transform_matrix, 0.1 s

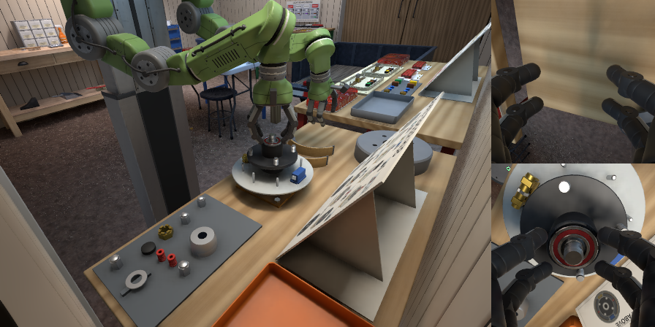R 485 -22 149, -1 1 -100, 81 59 -1, 45, tips 19 -31 146, 18 31 146, -18 29 146, -18 -29 146. L 474 317 91, 1 34 -94, -2 -94 -34, 60, tips 19 38 146, 18 -38 146, -18 -38 146, -18 38 147. Base. Camera 828 -533 450, -55 65 -53, 78 63 -5
right matrix: -0.585 0.811 -0.013 0.485 0.811 0.586 0.009 -0.022 0.015 -0.005 -1.000 0.149; gripper: 0.045; thumb: 0.019 -0.031 0.146; index: 0.018 0.031 0.146; middle: -0.018 0.029 0.146; ring: -0.018 -0.029 0.146
left matrix: 1.000 -0.023 0.008 0.474 -0.024 -0.940 0.341 0.317 -0.001 -0.341 -0.940 0.091; gripper: 0.060; thumb: 0.019 0.038 0.146; index: 0.018 -0.038 0.146; middle: -0.018 -0.038 0.146; ring: -0.018 0.038 0.147
base: 0.000 0.000 0.000

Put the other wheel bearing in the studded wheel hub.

right matrix: -0.571 0.821 -0.014 0.484 0.821 0.571 0.009 -0.030 0.015 -0.006 -1.000 0.167; gripper: 0.050; thumb: 0.018 -0.033 0.146; index: 0.018 0.033 0.146; middle: -0.018 0.032 0.146; ring: -0.018 -0.033 0.147
left matrix: 1.000 -0.023 0.008 0.474 -0.024 -0.939 0.342 0.317 0.000 -0.342 -0.940 0.091; thumb: 0.019 0.037 0.147; index: 0.018 -0.039 0.146; ring: -0.018 0.038 0.146
